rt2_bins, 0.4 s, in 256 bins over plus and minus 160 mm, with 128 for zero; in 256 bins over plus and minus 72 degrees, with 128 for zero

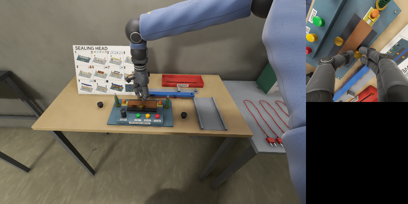R 721 13 64, -1 0 -100, 89 46 0, 14, tips 0 -20 177, 15 15 178, -15 20 177. Base. Head -4 43. Camera 139 -9 572, 72 -5 -69, -7 -100 0

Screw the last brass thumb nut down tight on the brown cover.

0 130 127 128 128 128 197 221 128 126 128 128 130 128 128 128 128 128 128 128 128 128
